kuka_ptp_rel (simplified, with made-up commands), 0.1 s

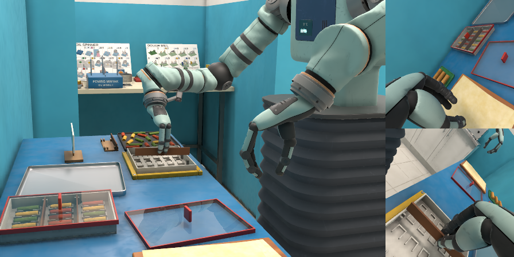R joints 32 28 -31 87 95 -90 -30, 439 -104 856, 1 0 -100, 1 100 0, 0, tips 13 34 106, 18 45 106, 3 45 106. L joints 14 103 -41 117 71 -27 42, 388 430 964, 0 0 -100, -98 17 0, 22, tips 13 -22 105, 17 -56 105, 3 -57 105. Torso joints 325. Base. Camera 673 1021 1166, -26 -94 -22, -96 26 2

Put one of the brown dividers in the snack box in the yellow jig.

R: PTP_REL {A1 0.44, A2 -0.09, A3 -0.17, A4 -0.78, A5 0.78, A6 -0.52, A7 -0.31}
L: GRIP(22.2)
